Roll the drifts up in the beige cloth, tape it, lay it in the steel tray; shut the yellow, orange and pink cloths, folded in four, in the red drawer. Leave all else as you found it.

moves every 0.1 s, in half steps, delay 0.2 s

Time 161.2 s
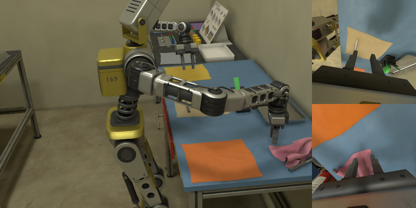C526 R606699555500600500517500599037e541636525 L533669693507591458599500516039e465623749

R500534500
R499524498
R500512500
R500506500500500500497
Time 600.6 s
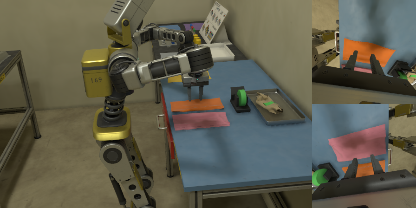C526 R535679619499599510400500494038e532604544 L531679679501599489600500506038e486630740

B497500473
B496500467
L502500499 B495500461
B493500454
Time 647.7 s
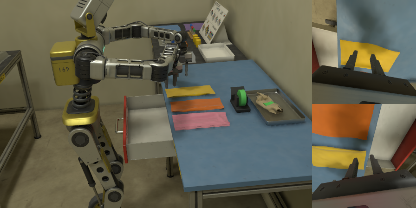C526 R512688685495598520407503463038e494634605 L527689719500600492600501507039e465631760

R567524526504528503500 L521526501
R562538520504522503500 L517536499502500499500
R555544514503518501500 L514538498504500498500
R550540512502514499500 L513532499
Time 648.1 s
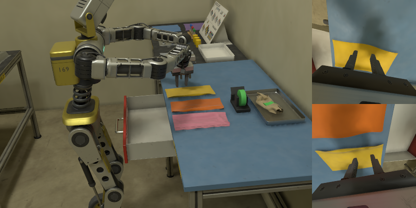C526 R526693691496597523401500484038e492636616 L531695719500600493600500507039e467633756

R540532510502510499500 L510524498
R528522509500508500500 L506518499e507500492
R515512504
hold
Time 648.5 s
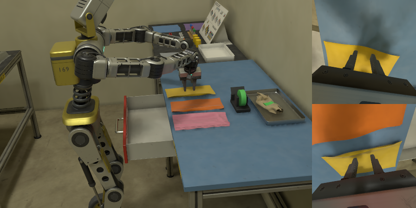C526 R535700693498597524400499492038e488638627 L533700719501600494600500507039e469635754

L500500500501500502500
hold
hold
R499502503 L500502496
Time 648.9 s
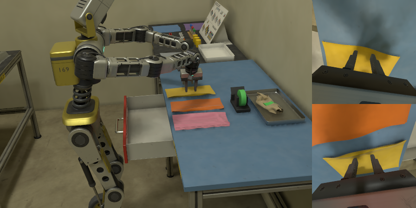C526 R535700693498597524400500493038e487638628 L533701719500600495600500507039e469635753

R500504504 L500506491497500499500
R500506504 L501510488
R500506504497500499503 L501512488496500500500
R500508504 L500512487
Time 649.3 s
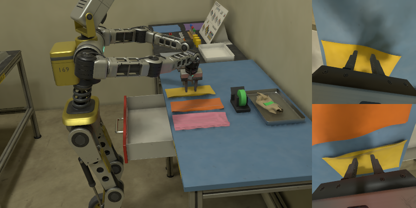C526 R535701694498597524400500493038e487639629 L533702717500600494600500507039e470636753

R500510504 L501512488497500499500
R501514502 L501512493
R502516499 L501512497
R501516497 L500512500
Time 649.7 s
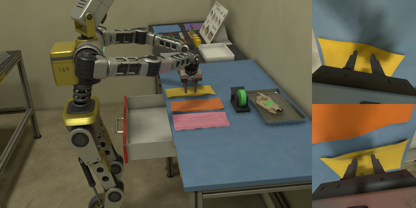C526 R535703694498597522400500493041e485639632 L534704715501600492600500507039e470637752

R501514497 L500510500
R499512498 L500508500
R499508498500500500497
R501506497 L500504500
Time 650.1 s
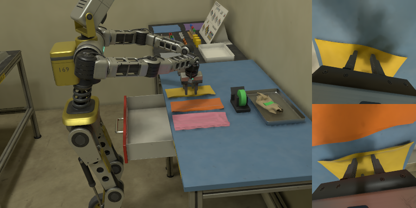C526 R535705694499597523400500493041e484640633 L534706715501600491600500507039e470638751

hold
hold
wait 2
R502504499498500501503
R502504499498500501496 L500504500500500500496
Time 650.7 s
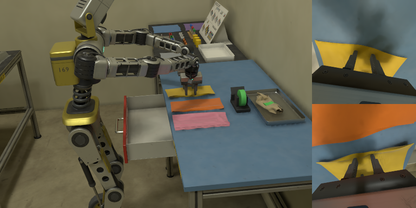C526 R535706694499597523400500493038e484640633 L534706715501600492600500507039e470638751

hold
hold
hold
R501504497500502500495 L499504503500500500494
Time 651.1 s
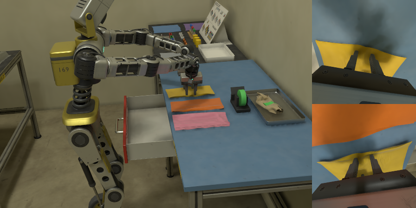C526 R535706694498597522400500493034e484640635 L534706715501600492600500507035e470638751

hold
R501504497500500500500
hold
R502504499500500500494 L501504502501500502495
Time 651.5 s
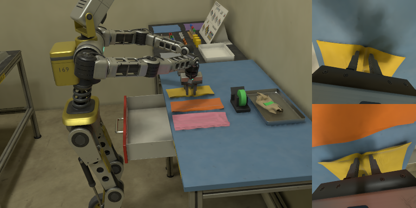C526 R535706694498597523400500493030e484640634 L534706715501600491600499507029e470638752

hold
L501504502500500500500
R499504498
R499504498500500500495 L499504503500500500495
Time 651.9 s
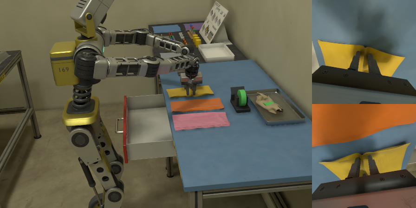C526 R535706694498597523400500493024e484640634 L534706715501600491600500507024e470638751

hold
hold
hold
R502504499498500501495 L501504502500500500495
hold
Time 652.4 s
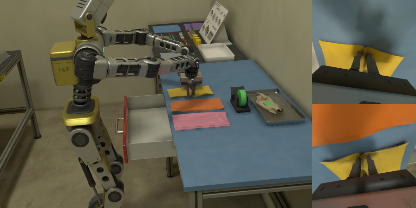C526 R535706694498597523400500493019e485641632 L534706715501600491600499507019e470639751

L499504503
hold
R502504499500500500495 L499504503501500502496
hold
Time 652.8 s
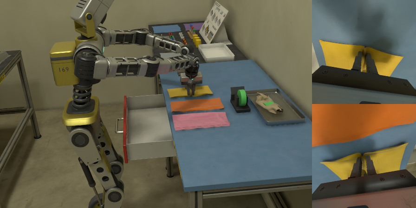C526 R535706694498597523400500493015e484640634 L534706715501600491600499507014e470639752

hold
hold
R499506498500500500497 L501504502500500500497
hold
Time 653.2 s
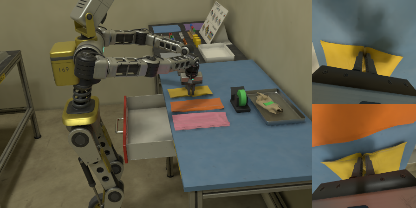C526 R535706694498597523400500493010e484640634 L534706715501600491600500507010e470639751

R501506497
hold
hold
hold
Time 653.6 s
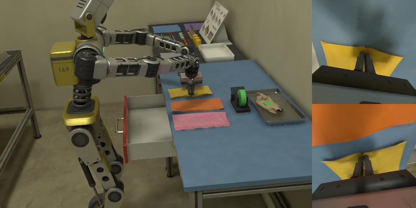C526 R535706694498597523400500493007e484640633 L534706715501600491600500507006e470639751

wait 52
R501500497 L499498503
R501492497 L501490502
R501484497 L501482502500498500495
R499476498 L500476500
R498474501500500500495 L500474500
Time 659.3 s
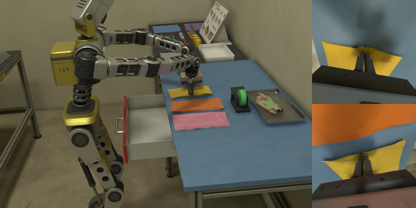C526 R536704694498597523400500493005e485640632 L534704715501600491600500507004e470638752

R500474500502500499500 L500474500
R501474502 L500474500
R500474500 L499474498
R498476501 L499476498
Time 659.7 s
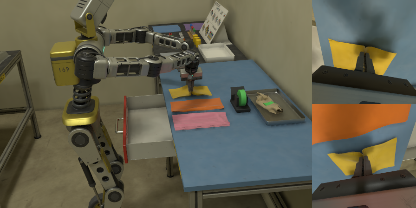C526 R535699694499597523400500493003e487638629 L534700715501600491600500507004e470636753

R500480500e506484493 L502478499
R500484500 L502484499
R500490500 L500488500
R500494500
